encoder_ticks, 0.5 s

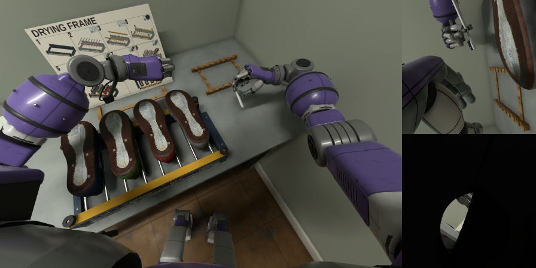R joints 67 18 -23 43 112 -97 -77, 509 -73 144, -32 70 -64, 14 71 70, 0, tips 18 35 106, 19 54 108, 7 44 67, -10 41 59. L joints 38 51 -20 112 82 -38 -95, 542 180 192, 85 -12 -51, 9 99 -8, 30, tips 15 -24 124, 21 -69 126, 4 -69 125, -12 -70 122. Torso joints 468. Base. Head 6 63. Camera 132 6 536, 45 5 -89, 10 -100 0
2810,2249,1786,2541,3326,941,1168,0,18,35,106,19,54,108,7,44,67,-10,41,59,2478,2631,1816,3317,2985,1614,968,30,15,-24,124,21,-69,126,4,-69,125,-12,-70,122,468,0,0,2048,2113,2764

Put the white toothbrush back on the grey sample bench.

2877,2254,1693,2486,3209,855,988,0,18,39,105,19,49,106,7,44,67,-10,41,59,2478,2631,1816,3317,2985,1614,968,30,15,-24,124,21,-70,125,4,-69,125,-13,-69,122,468,0,0,2048,2113,2764
